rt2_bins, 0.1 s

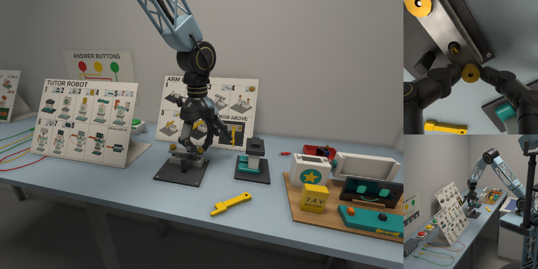R 713 -46 76, 5 -1 -100, 95 -29 5, 23, tips 0 -24 175, 30 113 166, 0 22 177, -30 116 164. Base. Camera 246 -341 369, 78 48 -41, 53 -85 0

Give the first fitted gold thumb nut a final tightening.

0 128 128 128 128 128 128 189 128 127 128 128 128 128 128 130 128 128 130 127 128 128 128
